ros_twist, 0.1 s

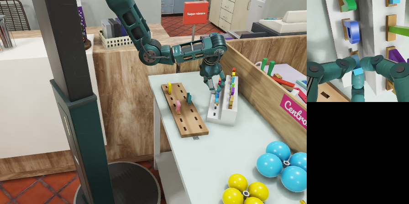R 455 -247 117, 25 -24 -94, -1 -97 24, 8, tips 0 -12 152, 10 6 151, -11 6 152. Base. Camera -312 -825 677, 48 67 -56, 81 -58 -1

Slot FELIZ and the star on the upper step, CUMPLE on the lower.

twist: {linear: {x: 0.010, y: -0.017, z: -0.045}, angular: {x: 0.35, y: 0.30, z: -0.43}}
gripper: {position: 0.000}
thumb: {thumb_x: 0.000, thumb_y: 0.000, thumb_z: 0.000}
index: {index_x: 0.000, index_y: 0.000, index_z: 0.000}
middle: {middle_x: 0.000, middle_y: 0.000, middle_z: 0.000}
cmd_vel: {linear: {x: 0.000, y: 0.000}, angular: {z: 0.00}}
